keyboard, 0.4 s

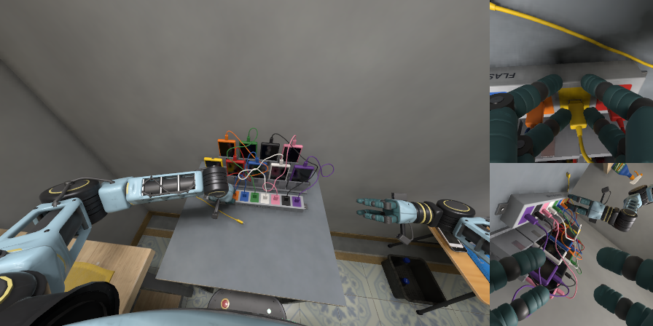R 353 475 237, -96 21 21, -29 -78 -55, 37, tips 19 -27 111, 19 27 111, -19 27 111, -19 -27 111. L -84 571 333, -1 94 34, -99 -7 14, 15, tips 19 16 131, 19 -15 131, -19 -7 131, -19 19 134. Base. Camera 624, 0 74 67, 100 0 0

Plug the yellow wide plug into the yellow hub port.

R> x1 L> d1 r5 s1 i1 z6 thumb 0 4 0 index 0 -4 0 middle 0 -19 7 ring 0 21 4
